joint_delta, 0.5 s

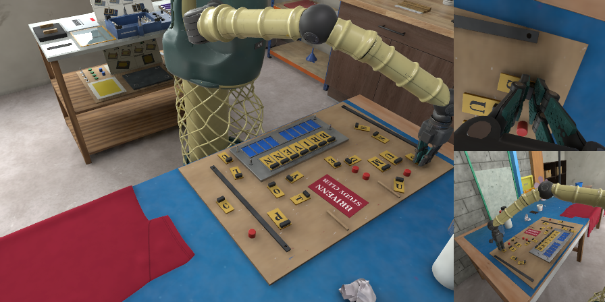R joints 107 3 32 54 -37 -62 -43, 975 -51 38, 0 0 -100, 94 -33 0, 11. Torso joints 603. Base. Camera 1056 -1213 845, -50 58 -64, 76 65 0

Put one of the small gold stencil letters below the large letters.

R588535494666473547559489 B500500500
